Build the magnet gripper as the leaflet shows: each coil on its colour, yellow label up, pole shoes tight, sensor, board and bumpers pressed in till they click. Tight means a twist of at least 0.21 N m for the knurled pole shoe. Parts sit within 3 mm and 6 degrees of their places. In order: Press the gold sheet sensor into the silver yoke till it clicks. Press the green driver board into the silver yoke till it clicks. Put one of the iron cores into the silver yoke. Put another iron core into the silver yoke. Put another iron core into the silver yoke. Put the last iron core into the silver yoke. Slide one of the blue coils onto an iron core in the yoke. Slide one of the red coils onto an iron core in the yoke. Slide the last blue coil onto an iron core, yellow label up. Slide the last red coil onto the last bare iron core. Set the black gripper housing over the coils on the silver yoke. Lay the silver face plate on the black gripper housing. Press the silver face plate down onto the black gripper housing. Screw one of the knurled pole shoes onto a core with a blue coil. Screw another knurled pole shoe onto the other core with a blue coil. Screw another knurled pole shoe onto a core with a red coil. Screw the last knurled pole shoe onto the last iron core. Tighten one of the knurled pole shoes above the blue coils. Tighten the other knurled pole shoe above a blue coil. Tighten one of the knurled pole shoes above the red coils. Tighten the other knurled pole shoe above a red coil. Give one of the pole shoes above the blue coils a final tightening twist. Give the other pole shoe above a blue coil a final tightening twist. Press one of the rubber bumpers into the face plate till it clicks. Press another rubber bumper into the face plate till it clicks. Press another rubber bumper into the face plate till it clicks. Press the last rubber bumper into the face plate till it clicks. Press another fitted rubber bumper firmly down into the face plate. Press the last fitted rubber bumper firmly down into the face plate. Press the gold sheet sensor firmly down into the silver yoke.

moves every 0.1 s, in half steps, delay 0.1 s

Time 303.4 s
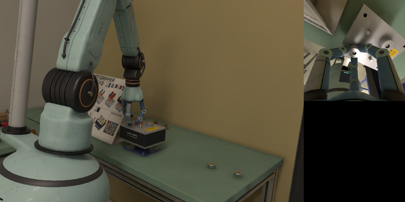C512 R487586545500600500568500427023t500480647i517509646m482509647e470455495

R500500500500546500500t500511495i487493494m513493493
R500500500500546500500
R500500500500548500500
R500500500500548500500t500512495i486491492m516491492
R501500498500548500500i486492493m514492493
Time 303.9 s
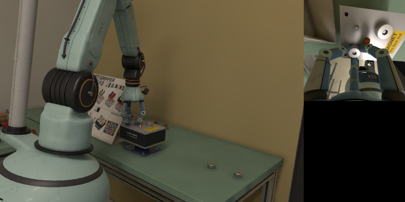C512 R487586545500600500529500404023t500481646i517510646m482509646e470455495

R501500498500544500500t500513494i485491491m516491491
R500500500500526500500t500515493i483490490m518490490
Ri482489490m519489490
Rt500511496i488493494m513493494
R502500501500500500500
Rt500508497i491494496m510494496
Rt500503499i497498499m504498499
